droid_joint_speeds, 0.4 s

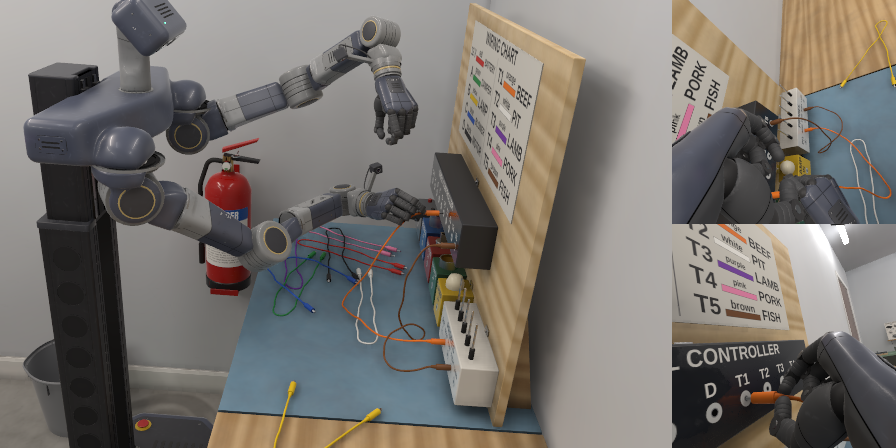R joints -30 62 -45 37 116 101 -48, 663 17 241, 91 -33 -25, -8 -73 68, 0, tips 17 36 107, 19 52 109, 6 45 62, -10 43 55, -22 42 51. L joints 15 112 -64 49 107 -91 -22, 558 19 400, -1 3 -100, -40 92 3, 10, tips 18 -29 107, 18 -64 108, 6 -43 74, -10 -40 66, -22 -39 59. Torso joints 559. Base. Camera 469 -1267 786, 0 91 -41, 100 3 7

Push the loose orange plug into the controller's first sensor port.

[-0.03, 0.05, 0.02, -0.10, 0.01, -0.04, 0.04, 1.00, 0.000, 0.000, 0.000, 0.000, 0.000, 0.000, 0.000, 0.000, 0.000, 0.000, 0.000, 0.000, 0.000, 0.000, 0.000, 0.00, 0.00, 0.00, -0.01, 0.00, 0.00, -0.01, 0.90, 0.000, 0.000, 0.000, 0.000, 0.000, 0.000, 0.000, 0.000, 0.000, 0.000, 0.000, 0.000, 0.000, 0.000, 0.000, 0.000, 0.000, 0.000, 0.000]
